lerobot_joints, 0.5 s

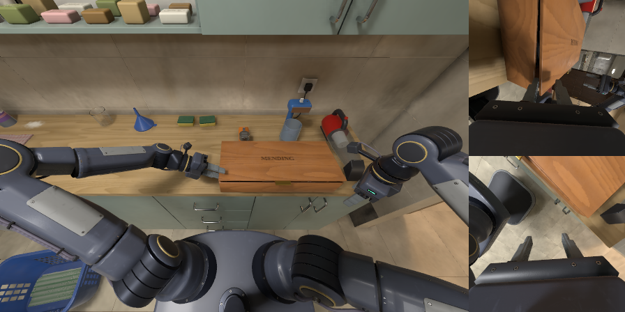R joints 119 41 135 119 -46 100 -25, 241 -364 202, 0 0 -100, 71 -70 0, 60. L joints 45 33 47 122 28 41 -24, 366 57 119, -2 -87 -49, 2 -49 87, 33. Torso joints 506. Base. Head 0 53. Camera 45 -2 652, 61 0 -80, 0 -100 0
{"right_j1.pos": 118.9, "right_j2.pos": 41.0, "right_j3.pos": 135.2, "right_j4.pos": 118.6, "right_j5.pos": -46.2, "right_j6.pos": 100.0, "right_j7.pos": -24.7, "right_grip.pos": 55, "left_j1.pos": 45.4, "left_j2.pos": 32.6, "left_j3.pos": 46.9, "left_j4.pos": 122.3, "left_j5.pos": 27.7, "left_j6.pos": 40.7, "left_j7.pos": -24.4, "left_grip.pos": 30, "t1.pos": 506.0, "forward.pos": 0.0, "left.pos": 0.0, "turn_left.pos": 0.0, "pan.pos": 0.1, "tilt.pos": 52.6}

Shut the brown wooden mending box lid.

{"right_j1.pos": 118.9, "right_j2.pos": 41.0, "right_j3.pos": 135.2, "right_j4.pos": 118.5, "right_j5.pos": -46.2, "right_j6.pos": 100.1, "right_j7.pos": -24.7, "right_grip.pos": 55, "left_j1.pos": 49.0, "left_j2.pos": 29.8, "left_j3.pos": 46.2, "left_j4.pos": 121.6, "left_j5.pos": 26.7, "left_j6.pos": 45.1, "left_j7.pos": -25.3, "left_grip.pos": 33, "t1.pos": 505.7, "forward.pos": -0.1, "left.pos": 0.4, "turn_left.pos": 0.1, "pan.pos": 0.1, "tilt.pos": 52.6}
